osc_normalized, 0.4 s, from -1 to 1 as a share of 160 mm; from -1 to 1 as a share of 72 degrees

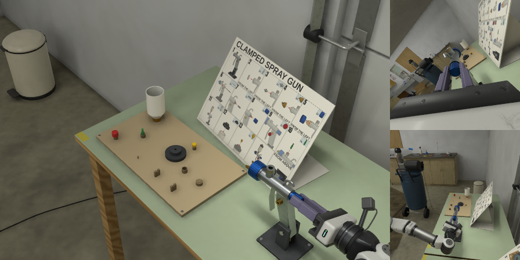R 984 170 169, 26 96 0, 85 -23 -47, 23. Base. Camera 228 -56 1030, 63 43 -65, 56 -83 -1

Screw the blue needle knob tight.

[0.004, 0.000, 0.004, 0.171, 0.609, 0.002, 0.33, 0.002, 0.000, 0.000]
